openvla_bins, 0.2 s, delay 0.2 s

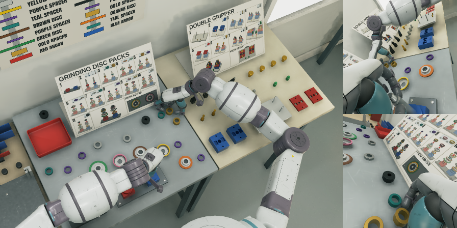R -10 -9 1927, -14 62 77, -98 -20 -2, 26, tips 24 26 133, 25 90 135, 8 54 92. L -78 216 1664, -11 45 89, -43 78 -45, 4, tips 28 -41 133, 31 -74 135, 9 -56 79. Base. Camera 1676, 11 -48 -87

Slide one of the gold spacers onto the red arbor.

128 129 130 128 127 126 39 128 130 128 129 126 128 128 128 128 128 128 128 128 128 128 0 125 139 133 128 116 135 128 128 128 128 128 128
